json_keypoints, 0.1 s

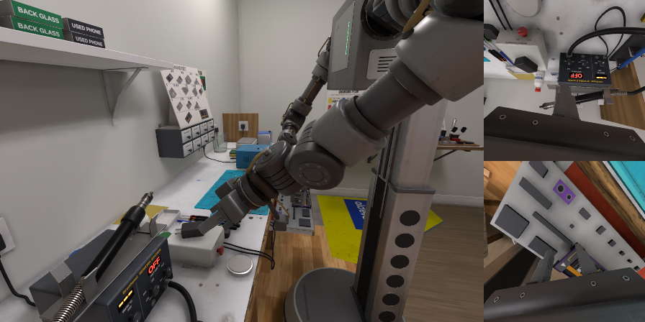R 237 -63 53, 0 0 -100, 77 -64 0, 42. L 474 462 259, 75 -6 -66, 19 97 13, 0. Base. Camera 329 843 528, 16 -94 -30, -99 -16 -3
{"right": {"points": [238.1, -63.0, 172.9, 213.5, -43.2, 53.0, 261.4, -82.9, 52.8]}, "left": {"points": [384.4, 468.4, 338.8, 475.7, 471.4, 260.4, 472.0, 452.0, 257.8]}, "base": [0.0, 0.0, 0.000]}

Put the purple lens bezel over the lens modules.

{"right": {"points": [254.5, -38.5, 174.1, 240.0, -10.7, 54.1, 268.1, -66.2, 54.0]}, "left": {"points": [384.3, 468.3, 338.4, 475.7, 471.5, 260.0, 471.9, 451.7, 257.4]}, "base": [0.1, 0.0, 0.000]}
